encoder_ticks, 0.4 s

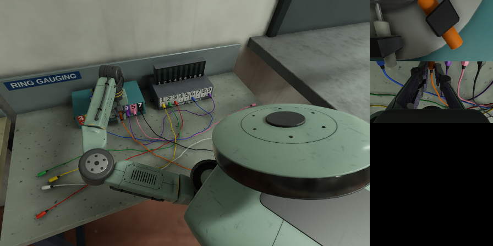R joints -39 106 79 90 -106 -101 -24, 749 -77 57, 0 0 -100, -50 -86 0, 13. Torso joints 583. Base. Camera 168 288 792, 34 -55 -76, -80 -60 8
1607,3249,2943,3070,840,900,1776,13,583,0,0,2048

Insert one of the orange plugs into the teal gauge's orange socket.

1636,3255,2960,3028,844,904,1792,0,584,0,0,2048
